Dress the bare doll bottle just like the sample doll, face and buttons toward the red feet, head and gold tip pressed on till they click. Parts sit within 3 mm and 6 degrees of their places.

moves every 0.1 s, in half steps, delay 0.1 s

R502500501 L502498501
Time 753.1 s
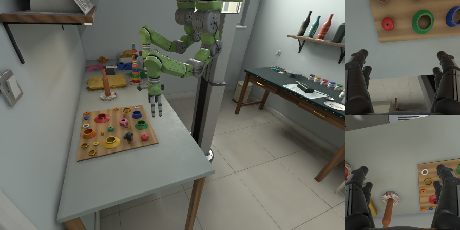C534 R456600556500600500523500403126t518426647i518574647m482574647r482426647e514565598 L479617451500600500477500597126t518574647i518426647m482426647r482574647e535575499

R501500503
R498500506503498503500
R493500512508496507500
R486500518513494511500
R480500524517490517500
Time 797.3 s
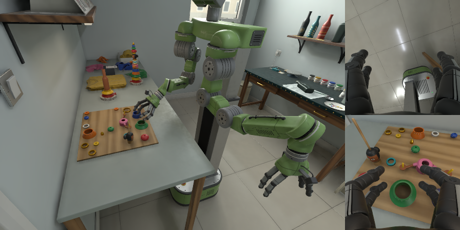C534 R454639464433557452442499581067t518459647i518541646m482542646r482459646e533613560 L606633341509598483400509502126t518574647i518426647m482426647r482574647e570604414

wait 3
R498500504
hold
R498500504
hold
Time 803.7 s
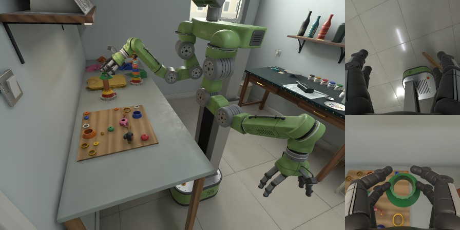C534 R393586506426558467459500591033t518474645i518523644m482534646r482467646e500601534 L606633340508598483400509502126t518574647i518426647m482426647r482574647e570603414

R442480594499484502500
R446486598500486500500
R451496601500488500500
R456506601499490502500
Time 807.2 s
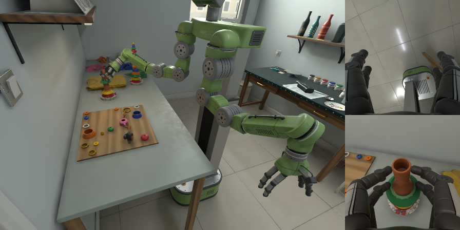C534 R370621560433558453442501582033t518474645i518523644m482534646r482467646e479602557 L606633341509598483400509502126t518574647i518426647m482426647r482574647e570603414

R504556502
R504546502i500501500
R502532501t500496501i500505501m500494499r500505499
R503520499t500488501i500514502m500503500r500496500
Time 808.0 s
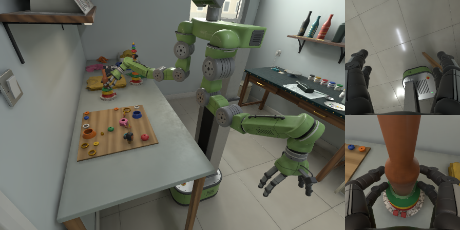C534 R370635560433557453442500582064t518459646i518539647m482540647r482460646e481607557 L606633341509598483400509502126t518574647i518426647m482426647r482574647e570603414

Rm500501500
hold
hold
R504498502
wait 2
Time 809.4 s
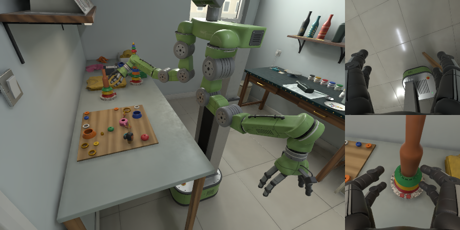C534 R385630563432557455445500583066t518459646i518540646m482541646r482459646e491609555 L606633341509598483400509502126t518574647i518426647m482426647r482574647e570603414

R554492422
R529498406498494499500
R510502398498488499500
R501502394498484499500
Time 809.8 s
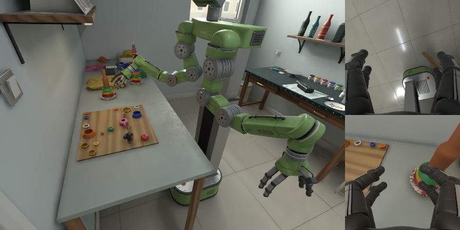C534 R394628546432558454444500583066t518459646i518541646m482541647r482459646e504611545 L606633341509598483400509501126t518574647i518426647m482426647r482574647e570603414

R501502394498484499500
R503502394500484500500
R503500394500486500500
R503500394497486501500
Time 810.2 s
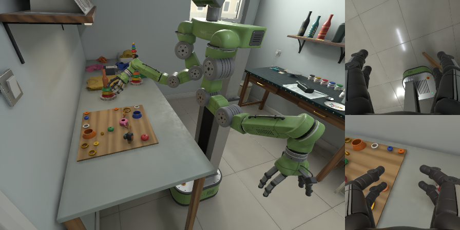C534 R395629523438558448435500576066t518459646i518541646m482541647r482458646e507612541 L606633341509598483400509502126t518574647i518426647m482426647r482574647e570603414

R503500394497486501500
R502502396500486500500
R499504397500486500500
R496504395497486501500
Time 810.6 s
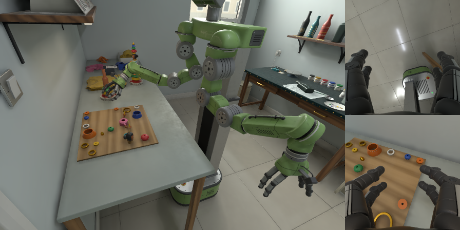C534 R395629500443558442428500570066t518459646i518541646m482541647r482458646e506612538 L606633341509598483400509502126t518574647i518426647m482426647r482574647e570603414

R493506396497486501500
R490508397500486500500
R486510397500486500500
R480512398499486502500
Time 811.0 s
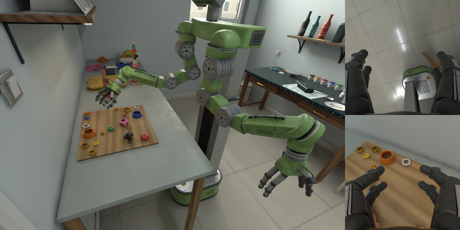C534 R393631477449558436422500562066t518459646i518541646m482541647r482458646e500612533 L606633341509598483400509502126t518574647i518426647m482426647r482574647e570603414

R479514402499488502500
R476516402500488500500
R471518402500488500500
R469518410499490502500
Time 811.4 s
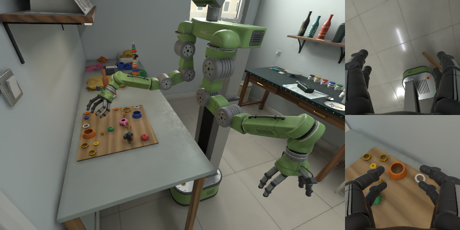C534 R389634457455558432417500555066t518459646i518541646m482541647r482458646e489610526 L606633340509598483400509502126t518574647i518426647m482426647r482574647e570603414

R471518420499492502500
R475514441499494502500
R483508464499496502500
R493504485
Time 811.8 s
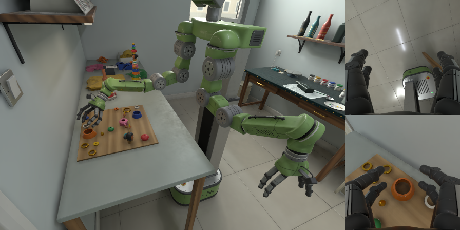C534 R383638438460558429413500549066t518459646i518541646m482541647r482458646e478607517 L606633340509598483400509502126t518574647i518426647m482426647r482574647e570603414

hold
hold
hold
hold
hold
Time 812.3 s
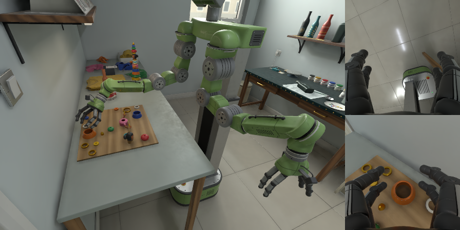C534 R382639437459558429413499549066t518459646i518541646m482541647r482458646e477606516 L606633341509598483400509502126t518574647i518426647m482426647r482574647e570603414

hold
R500498504
hold
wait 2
R502510501498500499500
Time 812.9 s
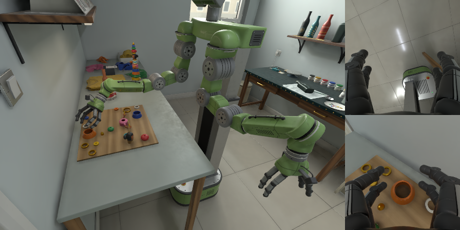C534 R382639437459558429413499549066t518459646i518541646m482541647r482458646e477606516 L606633341509598483400509502126t518574647i518426647m482426647r482574647e570603414

R502524501
R502536501
R500540500
R502538501
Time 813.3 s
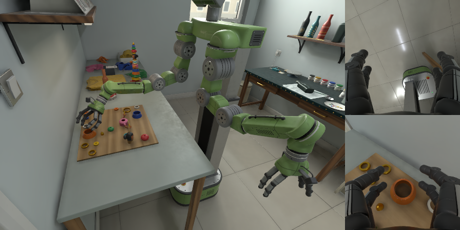C534 R382643437460557429413500549066t518459646i518541646m482541647r482458646e477608516 L606633340509598483400509502126t518574647i518426647m482426647r482574647e570603414

R501526503t500503500i500497500m500497500r500503500
R501518503500500500500t500508500i500491500m500492500r500508500
R501516503t500512500i500488500m500488500r500512500
Rt500512500i500489500m500488500r500512500
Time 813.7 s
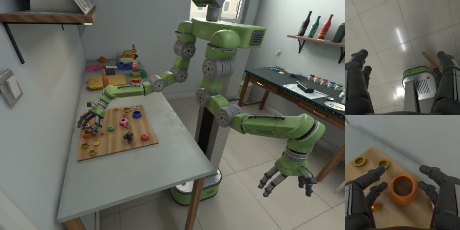C534 R382650437460557429413500549061t518461646i518538646m482539647r482461646e476609516 L606633340509598483400509502126t518574647i518426647m482426647r482574647e570603414

Rt500503500i500496500m500495500r500504500
Rt500502499i500494499m500492498r500508499
R502500501t500503498i500493498m500488497r500511497
Ri500493498
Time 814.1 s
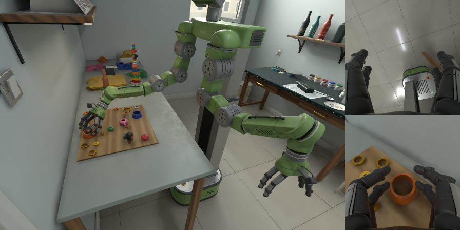C534 R382651437460557429413500549043t518470646i518529646m482534647r482466647e476610516 L606633341509598483400509502126t518574647i518426647m482426647r482574647e570603414

R501498503r500511498
R501488503t500501500r500511498
R501476503
R501466503
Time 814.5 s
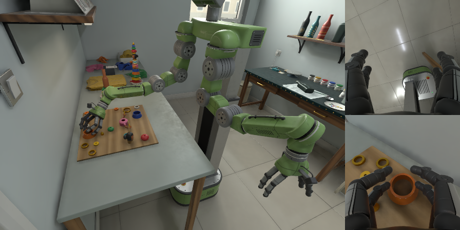C534 R382651437460558429413500549033t518474645i518522644m482533646r482467646e476610516 L606633340509598483400509502126t518574647i518426647m482426647r482574647e570603414

R501464503
R502474501
R502488501
hold
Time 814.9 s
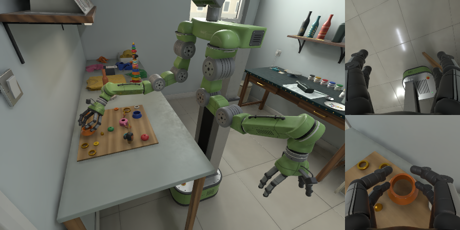C534 R382645437460557429413500549032t518474645i518522644m482533646r482467646e477608516 L606633341509598483400509502126t518574647i518426647m482426647r482574647e570603414

hold
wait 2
R501496503
hold
hold
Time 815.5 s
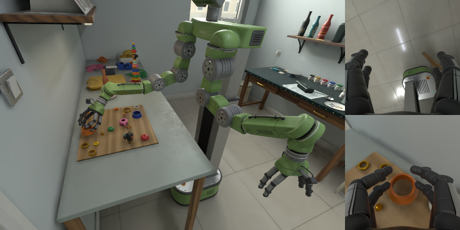C534 R382644437460557429413500549032t518474645i518522644m482533646r482467646e477608516 L606633341509598483400509502126t518574647i518426647m482426647r482574647e570603414

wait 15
R499490518
R497480535
R491468561
R487460582
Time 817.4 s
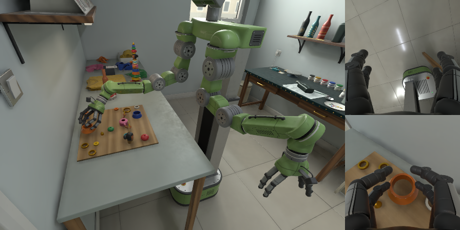C534 R382643439460557429413500549032t518474645i518522644m482533646r482467646e477608517 L606633340509598483400509502126t518574647i518426647m482426647r482574647e570603414

R485452594500502500500e500496537
R485448599e498496538
R485446601
R485444601m500489498
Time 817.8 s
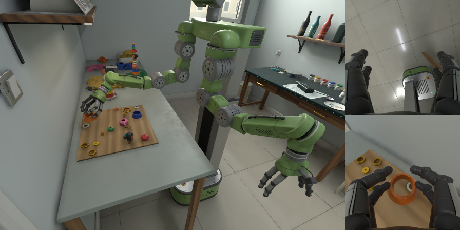C534 R379635456459557429413500550032t518474645i518522644m482533646r482467646e478607525 L606633341509598483400509502126t518574647i518426647m482426647r482574647e570603414

R487444602
R490442602
R491438600
R492438598
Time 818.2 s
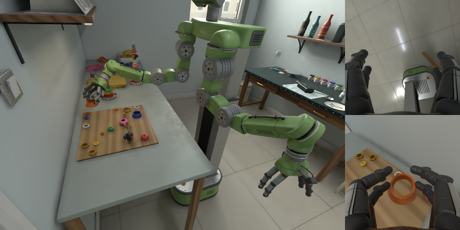C534 R376621480459557429413500550032t518474645i518522644m482533646r482467646e476603533 L606633341509598483400509502126t518574647i518426647m482426647r482574647e570603414

R494436599
R497434597
R498430595
R500432596
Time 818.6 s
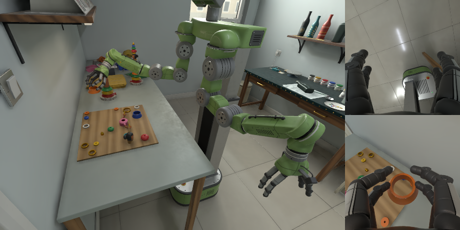C534 R375610497459557429413500550032t518474645i518522644m482533646r482467646e473597540 L606633341509598483400509502126t518574647i518426647m482426647r482574647e570603414

R500432596
R500436596
R498444599
R497456606
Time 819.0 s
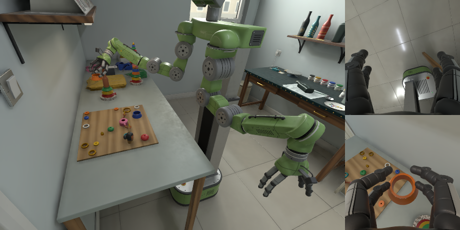C534 R374594520459557429413500550032t518474645i518522644m482533646r482467646e470587549 L606633341509598483400509502126t518574647i518426647m482426647r482574647e570603414

R494470611
R491484612
R489500608500500500500
R489512599
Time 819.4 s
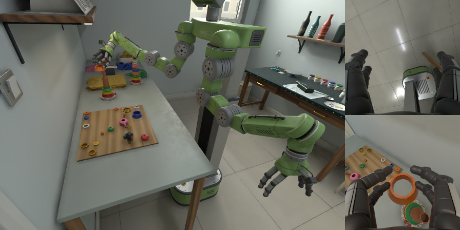C534 R373588543459557429413500550032t518474645i518522644m482533646r482467646e465578560 L606633341509598483400509502126t518574647i518426647m482426647r482574647e570603414

R491514575500500500500e480494541 Le500498500
R495512547e484508530 Le499496502
R499506522e492506511
Re499502502
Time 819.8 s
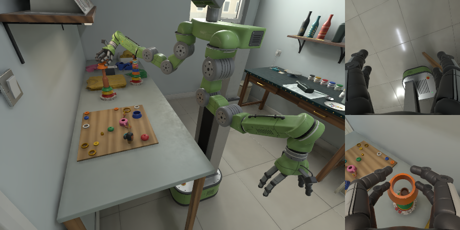C534 R370590559460557428413501549032t518474645i518522644m482533646r482467646e461576569 L606633341508598483400509501126t518574647i518426647m482426647r482574647e570603414

hold
hold
hold
hold
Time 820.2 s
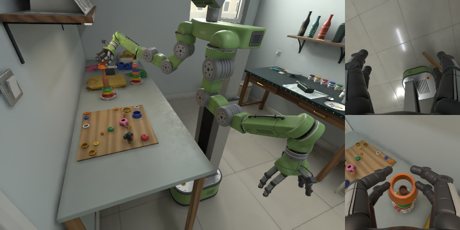C534 R370591560460557429413500549032t518474645i518522644m482533646r482467646e461576570 L606633341509598483400509502126t518574647i518426647m482426647r482574647e570602414

hold
R503500499
hold
hold
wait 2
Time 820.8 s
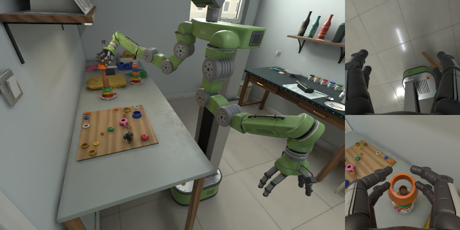C534 R370591560460557429413500549032t518474645i518522644m482533646r482467646e461576570 L606633341509598483400509502126t518574647i518426647m482426647r482574647e570602414

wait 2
R502512501
R502528501
R502546501
R502556501
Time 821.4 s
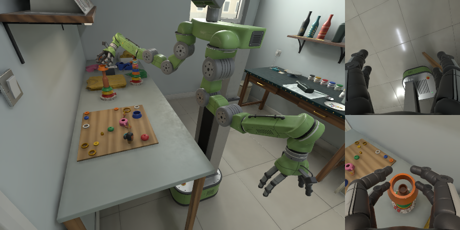C534 R370595560460557429413500549032t518474645i518522644m482533646r482467646e461578569 L606633341509598483400509502126t518574647i518426647m482426647r482574647e570602414

R503556499
R503550499
R503540499
R502528501
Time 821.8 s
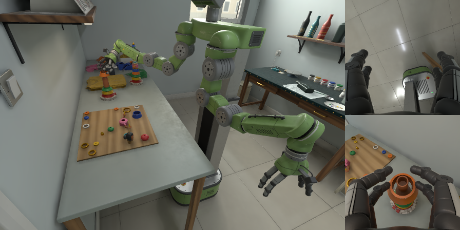C534 R370607560460557428413501549032t518474645i518522644m482533646r482467646e462584569 L606633341509598483400509502126t518574647i518426647m482426647r482574647e570602414

R502522501
R502524501
R503526499
R503530499
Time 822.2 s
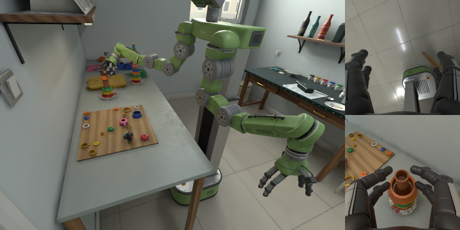C534 R370612560460557429413501549032t518474645i518522644m482533646r482467646e463587569 L606633341509598483400509502126t518574647i518426647m482426647r482574647e570602414

R502542501
R502552501
R502552501
R503546499r500511498
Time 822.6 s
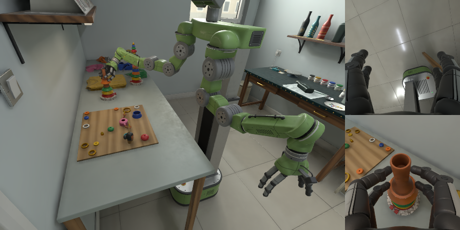C534 R370622560460557428413501549032t518474645i518522644m482533646r482467646e463591568 L606633341509598483400509502126t518574647i518426647m482426647r482574647e570602414

R502534501t500496501i500505501m500494499r500506499
R502520501t500488502i500514502m500504500r500497500
R502508501t500483501i500520502m500510500r500491500
Rt500486501i500517501m500511500r500490500
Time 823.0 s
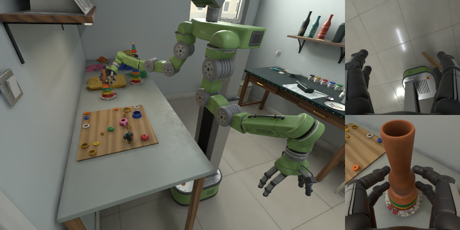C534 R370629560460557428413501549047t518467646i518530646m482535647r482465646e463594568 L606633341509598483400509502126t518574647i518426647m482426647r482574647e570602414

hold
Rm500504500
R504496502m500501500e500488500
R507484508e503484504
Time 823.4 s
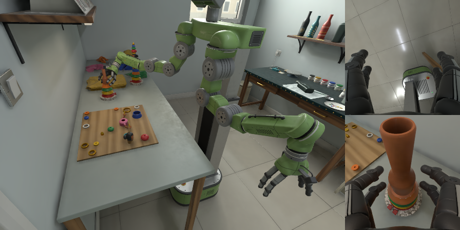C534 R370629560460557429413500549070t518457647i518543646m482544647r482457646e463594568 L606633341509598483400509502126t518574647i518426647m482426647r482574647e570602414

R512470516e502486508
R513454518
R507434515500498500500t500502500i500498500m500498500r500502500
R496420495t500504500i500494500m500494500r500506500
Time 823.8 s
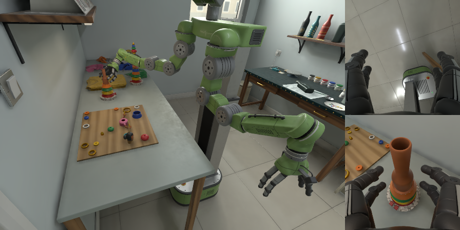C534 R372621563460557429413500550071t518457647i518543646m482544647r482456646e464591569 L606633341509598483400509502126t518574647i518426647m482426647r482574647e570602414

R484412471500496500500t500502500i500499500m500498500r500502500
R482410449
R485414435500502500500
R504430422500512500500
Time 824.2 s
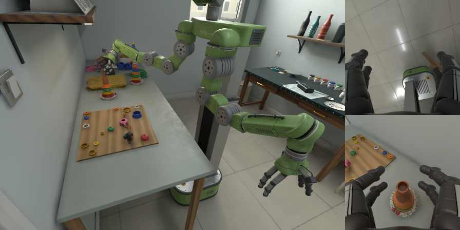C534 R369604556461557428412500548066t518459647i518541646m482541647r482459646e461582568 L606633341509598483400509502126t518574647i518426647m482426647r482574647e570602414

R524450410500520500500
R544474403500526500500
R555488400500530500500
R559498400498532499500
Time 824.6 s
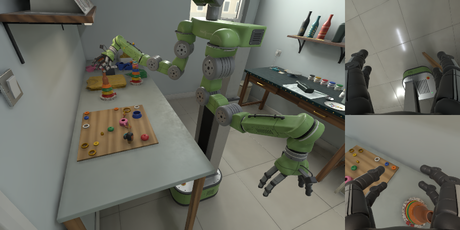C534 R374595537450558436421500562067t518459647i518542646m482541647r482459646e470587556 L606633341509598483400509501126t518574647i518426647m482426647r482574647e570602415

R558500402497534501500
R558502402500534500500
R560502403500532500500
R562504404498532499500
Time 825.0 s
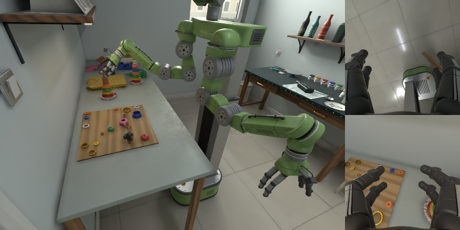C534 R384595518436558449437500578067t518459647i518542646m482541647r482459646e490597542 L606633341509598483400509501126t518574647i518426647m482426647r482574647e570602415

R563508407498532499500
R565514410500532500500
R567520416500532500500
R573532426500530500500
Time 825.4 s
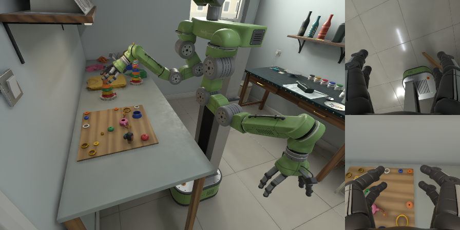C534 R399597496425558468461500592067t518459647i518542646m482541647r482459646e506603534 L606633340509598483400509502126t518574647i518426647m482426647r482574647e570602415

R576542437500528500500
R581554453500524500500
R580564466500518500500
R578574486500512500500
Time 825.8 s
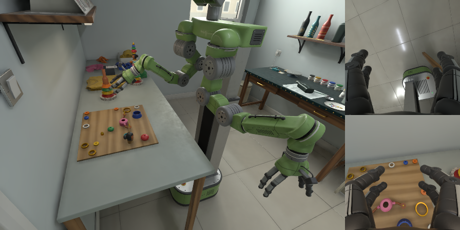C534 R416606484420557483479500598067t518459647i518542646m482541647r482459646e518607535 L606633340509598483400509502126t518574647i518426647m482426647r482574647e570602415

R574580502501508498500
R570584518501504498500
R564586528
R558584536500498500500
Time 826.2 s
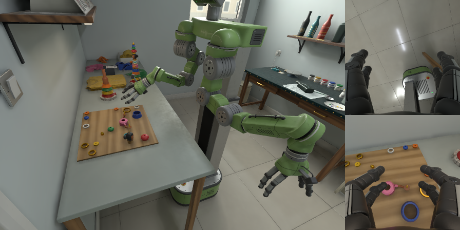C534 R431623484419557487484500599067t518459647i518542646m482541647r482459646e528611546 L606633341509598483400509502126t518574647i518426647m482426647r482574647e570602415

R551576537501496498500
R537558532501496498500
R522538521
R510520510
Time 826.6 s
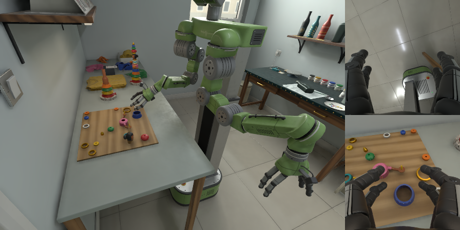C534 R441637491419557486482500598067t518459647i518542646m482541647r482459646e538613559 L606633341508598483400509502126t518574647i518426647m482426647r482574647e570602414

Re497562496
Re496560491
R499500502
R499502502
R499512502e502514501 Le500498500
